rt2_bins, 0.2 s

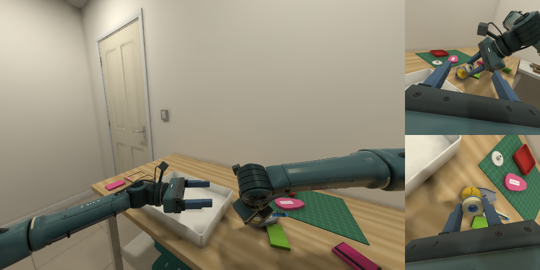R 465 -223 71, 49 -34 -80, 21 -85 49, 41. L 490 -74 135, -10 -99 1, -99 10 1, 85. Base. Camera 122 -12 389, 97 -13 -19, -13 -99 0

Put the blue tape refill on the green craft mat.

0 126 125 136 131 138 131 165 128 128 128 128 128 128 58 128 128 128
